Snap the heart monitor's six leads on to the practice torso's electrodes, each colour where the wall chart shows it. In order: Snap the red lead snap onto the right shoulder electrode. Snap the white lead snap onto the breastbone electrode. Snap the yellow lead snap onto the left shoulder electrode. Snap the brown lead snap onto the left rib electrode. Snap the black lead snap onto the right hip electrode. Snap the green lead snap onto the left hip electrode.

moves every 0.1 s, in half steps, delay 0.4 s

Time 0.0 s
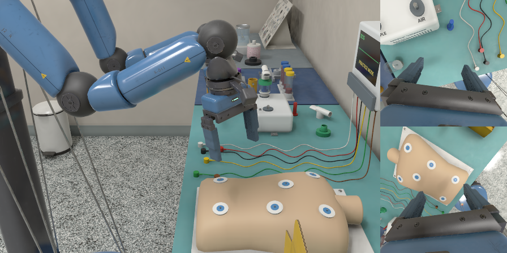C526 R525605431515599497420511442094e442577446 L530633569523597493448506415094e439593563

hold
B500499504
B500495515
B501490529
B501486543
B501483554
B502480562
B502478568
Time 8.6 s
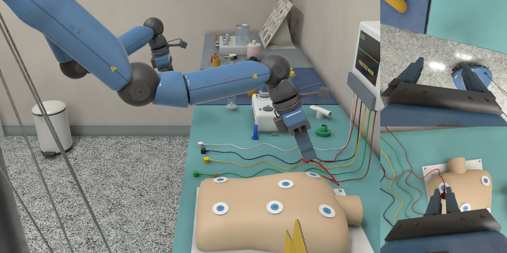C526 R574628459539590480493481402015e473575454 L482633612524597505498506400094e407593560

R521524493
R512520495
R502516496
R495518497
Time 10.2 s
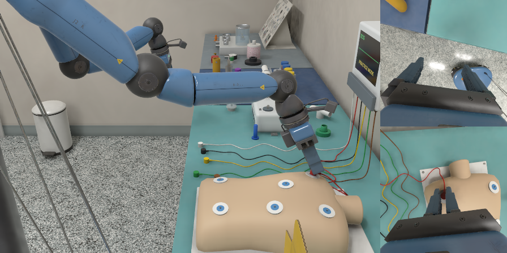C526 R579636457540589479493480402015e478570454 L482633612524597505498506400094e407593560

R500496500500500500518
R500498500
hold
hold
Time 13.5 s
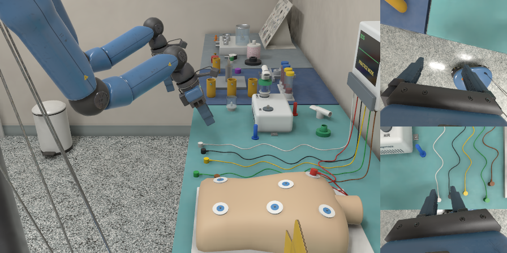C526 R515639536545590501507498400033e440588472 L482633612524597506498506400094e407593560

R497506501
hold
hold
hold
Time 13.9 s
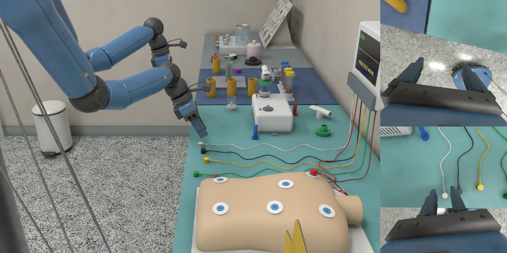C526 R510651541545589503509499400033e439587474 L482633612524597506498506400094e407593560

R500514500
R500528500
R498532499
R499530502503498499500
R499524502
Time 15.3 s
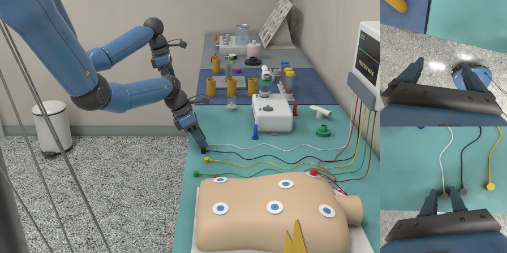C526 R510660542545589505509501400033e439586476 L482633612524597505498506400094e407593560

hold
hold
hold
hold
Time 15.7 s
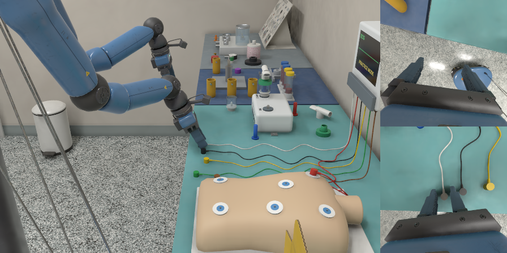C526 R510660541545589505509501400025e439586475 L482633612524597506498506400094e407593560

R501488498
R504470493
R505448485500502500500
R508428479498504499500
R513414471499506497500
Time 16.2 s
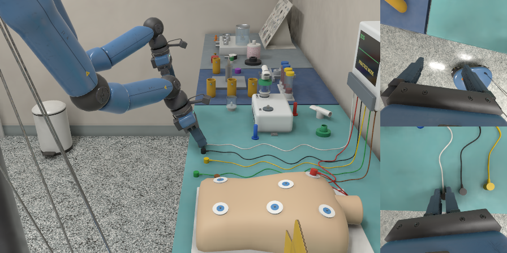C526 R510660541545589505509501400015e439586475 L482633612524597505498506400094e407593560

R516406463499506497500
R520412447499508497500
R527422433499508497500
R533442420499508497500
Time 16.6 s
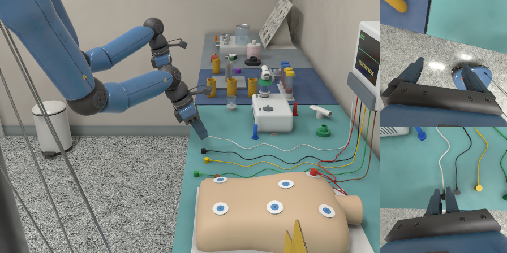C526 R511650539545589504508500400015e438588472 L482633612524597505498506400094e407593560

R538460412499510497500
R540478404498512495500
R541490400498510495500
R541496400500510496500
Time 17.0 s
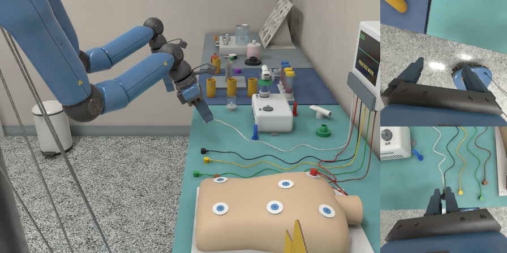C526 R517629525547588502503501400015e437591465 L482633612524597505498506400094e407593560

R541498400500510496500
R541500402497510496500
R541498402497510496500
R541498400500510496500
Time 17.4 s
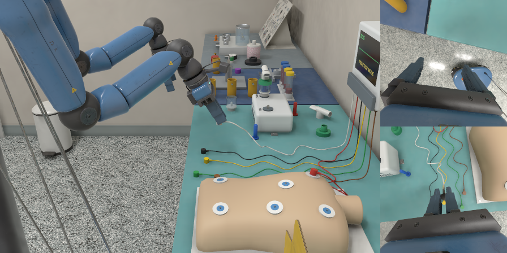C526 R525625507549587498496500400015e436592459 L482633612524597505498506400094e407593560

R541500400500510496500
R541500402500510496500
R541498402499508497500
R540500404499508497500
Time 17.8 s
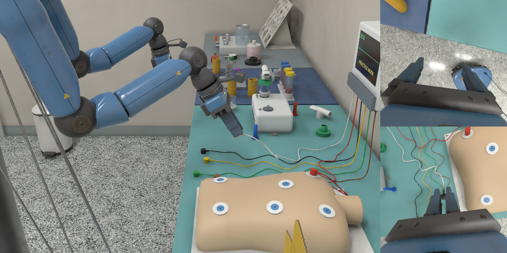C526 R534624485551586494488500401015e436593452 L482633612524597505498506400094e407593560

R538506407499506497500
R532512422499504497500
R525512441499504497500
R514510462
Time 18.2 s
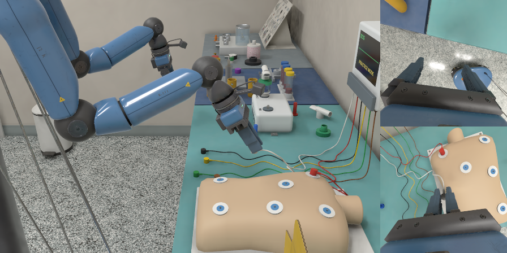C526 R544624463553584491482501402015e438593448 L482633612524597505498506400094e407593560

hold
R500500500
hold
hold
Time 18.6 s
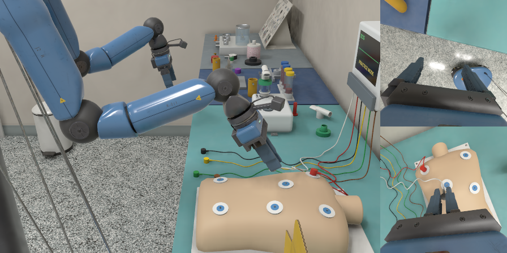C526 R552627446554584489478501402015e442592445 L482633612524597506498506400094e407593560

hold
R513506497
R523512494
R526516493
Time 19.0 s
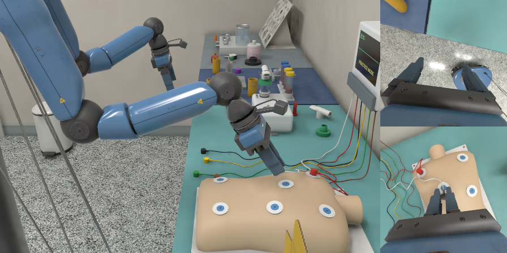C526 R552627444554583488478501403015e442592444 L482633612524597505498506400094e407593560

R522518496
R514516498
R505516498
R501520498
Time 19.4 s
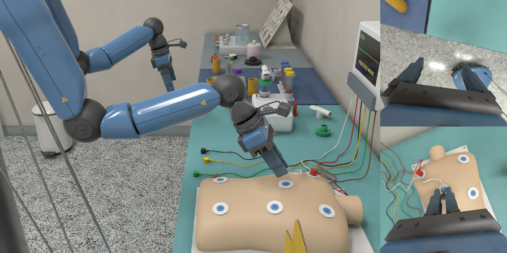C526 R555629444554583488478501403015e444592444 L482633612524597506498506400094e407593560

R501524498
R503530499
R504540497
R504540497
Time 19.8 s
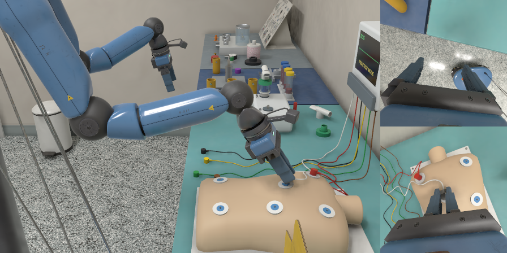C526 R559633443554583488478501403015e447591444 L482633612524597506498506400094e407593560

R504536497
R502528496
R501516498
R501506498
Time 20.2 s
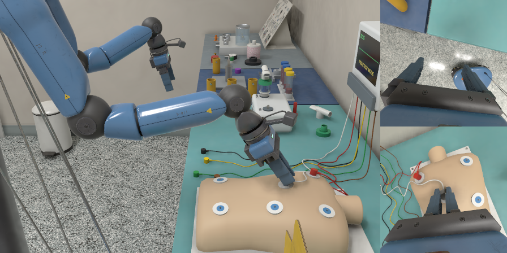C526 R559634444556582488478501403015e447590444 L481633612524597505498506400094e407593560

R498498499
hold
R500496500
hold
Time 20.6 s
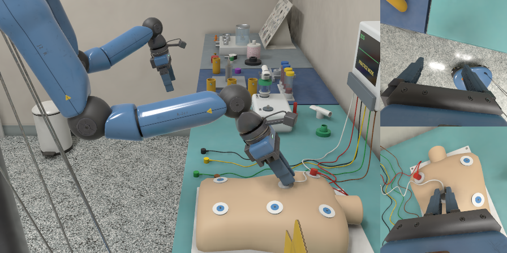C526 R559634444555583488478501403015e447591444 L481633612524597505498506400094e407593560

hold
R501498498500500500519
R501500498
hold
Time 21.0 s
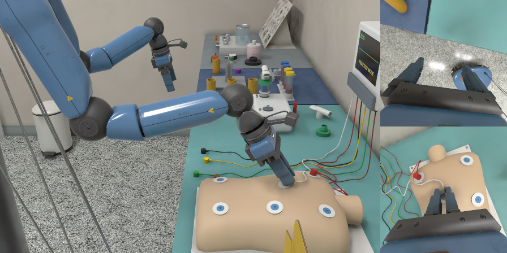C526 R559634444554583488478501403015e447591444 L482633612524597506498506400094e407593560

hold
R498500499
hold
R499498502
R496492503
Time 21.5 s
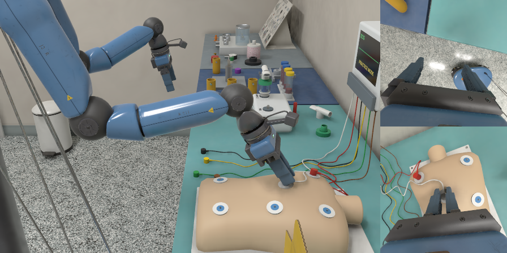C526 R559634443554583488478501403022e447591444 L482633612524597505498506400094e407593560

R491474509
R483460521500498500500
R469456543500496500500
R459462564498494499500
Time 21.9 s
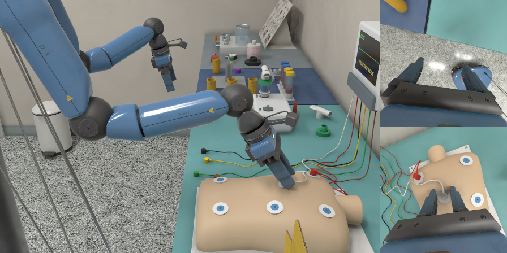C526 R559634443554583488477501403034e447591444 L482633612524597506498506400094e407593560

R451478580498494499500
R447492587500492500500
R448498590501492498500
R448500590499492497500
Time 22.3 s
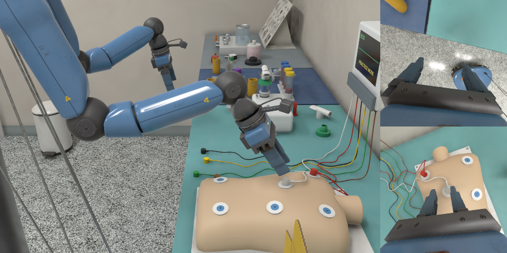C526 R555626448554583489479501402034e444592445 L482633612524597506498506400094e407593560

R448500590499490497500
R448502590501488498500
R448504590501490498500
R447510587500490500500
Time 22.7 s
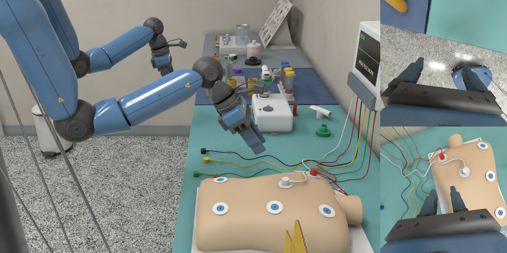C526 R543623467556582492484501401034e436594448 L482633612524597505498506400094e407593560

R451522585501490498500
R452538581501490498500
R456554574500490500500
R463566564499490497500
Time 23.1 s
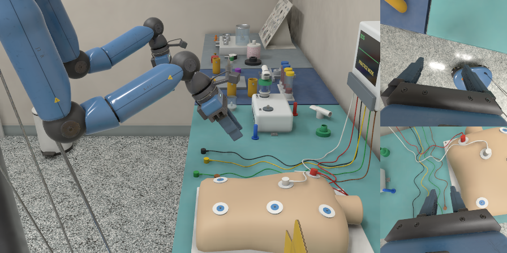C526 R531624487558581495492500400034e430595450 L482633612524597506498506400094e407593560

R469576552499492497500
R475578541500494500500
R483564529502496501500
R488546519
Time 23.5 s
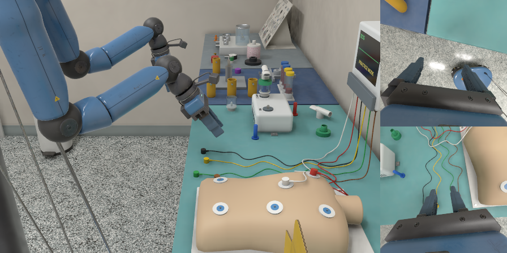C526 R520632504559581499499500400034e427595452 L482633612524597506498506400094e407593560

R493524510
R496506503500498500500
hold
hold
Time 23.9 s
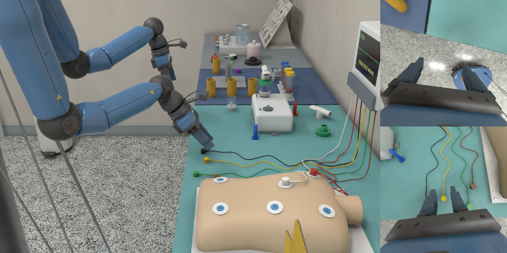C526 R514648514560580502504499400034e426595453 L482633612524597506498506400094e407593560

R501514498
R503528499
R502532501
R500530500
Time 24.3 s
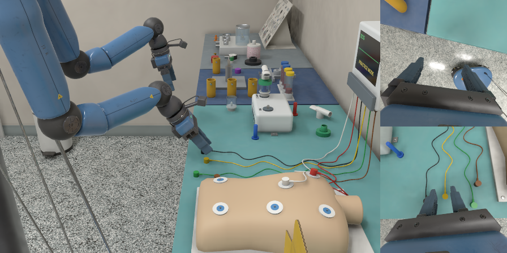C526 R513651515560580502504500400034e426595454 L482633612524597505498506400094e407593560

R500524500
R500516500
R498508499
R498504499
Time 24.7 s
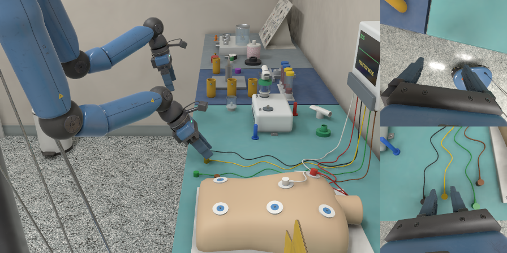C526 R514656515560580502504500400034e427595454 L482633612524597506498506400094e407593560

hold
hold
R500498500501500498466
hold
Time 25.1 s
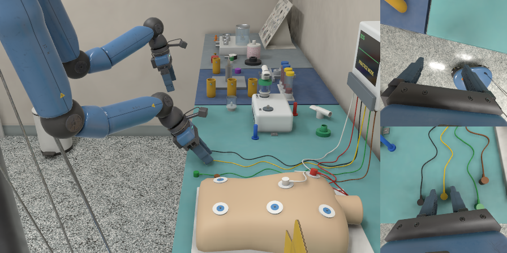C526 R514660515560580502504500400034e427595455 L482633612524597506498506400094e407593560

hold
hold
hold
hold
